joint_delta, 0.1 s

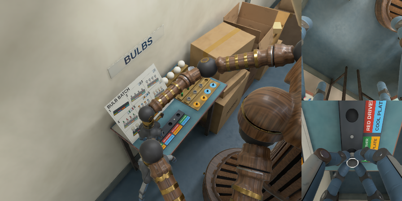R joints -20 69 -85 63 69 -85 -53, 552 350 57, 0 0 -100, -72 69 0, 19, tips 0 -18 179, 20 0 179, 0 21 179, -19 0 178. L joints -66 -66 102 140 83 -116 112, 318 538 261, 0 0 -100, 0 -100 0, 195, tips 0 110 179, 110 0 179, 0 -110 179, -110 0 179. Torso joints 356. Base. Camera 52 723 1219, 48 -40 -78, -74 -66 -11

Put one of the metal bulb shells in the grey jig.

R500497499496498504497486t500511494i485500493m501484492r513500493 B500500500
